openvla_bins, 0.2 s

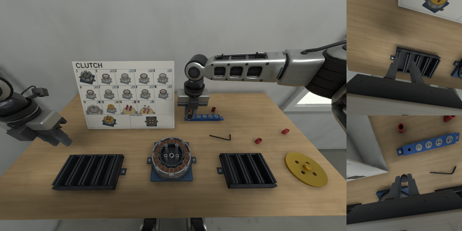R 71 -2 499, 0 68 74, 100 -1 1, 18. L -360 84 370, 0 68 73, 100 0 0, 30. Base. Head 0 47. Camera 1310, 0 -68 -73

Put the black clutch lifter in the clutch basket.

111 143 93 128 128 128 0 128 128 128 128 128 128 70 128 128 128 128 128
